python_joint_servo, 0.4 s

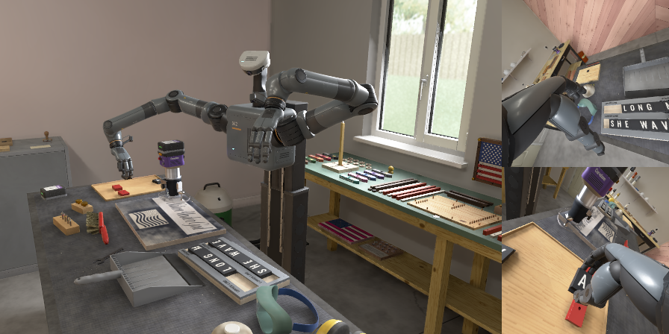R joints 56 101 -85 71 151 -82 -115, 391 -580 82, 0 2 -100, 12 99 2, 43, tips 17 17 123, 26 76 125, 6 77 125, -13 40 60. L joints 69 133 -52 116 -77 70 -145, 427 412 375, 0 1 -100, -90 -43 -1, 96, tips 17 13 122, 29 -106 123, 6 -107 125, -18 -107 121. Torso joints 721. Base. Camera 1280 1309 674, -65 -72 -27, -74 67 1
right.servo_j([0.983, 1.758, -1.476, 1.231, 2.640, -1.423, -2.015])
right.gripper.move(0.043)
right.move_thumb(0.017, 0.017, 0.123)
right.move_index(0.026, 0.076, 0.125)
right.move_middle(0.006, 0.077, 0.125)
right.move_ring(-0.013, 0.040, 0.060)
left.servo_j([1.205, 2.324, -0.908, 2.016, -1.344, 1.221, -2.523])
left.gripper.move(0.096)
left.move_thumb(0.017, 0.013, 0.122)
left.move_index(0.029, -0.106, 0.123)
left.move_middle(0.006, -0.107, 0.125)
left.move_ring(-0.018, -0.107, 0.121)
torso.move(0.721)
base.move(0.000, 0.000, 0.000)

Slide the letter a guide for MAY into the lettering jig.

right.servo_j([1.056, 1.743, -1.404, 1.457, 2.563, -1.254, -1.707])
right.gripper.move(0.028)
right.move_thumb(0.018, 0.031, 0.121)
right.move_index(0.025, 0.069, 0.124)
right.move_middle(0.006, 0.069, 0.123)
right.move_ring(-0.013, 0.041, 0.057)
left.servo_j([1.205, 2.326, -0.908, 2.017, -1.343, 1.220, -2.523])
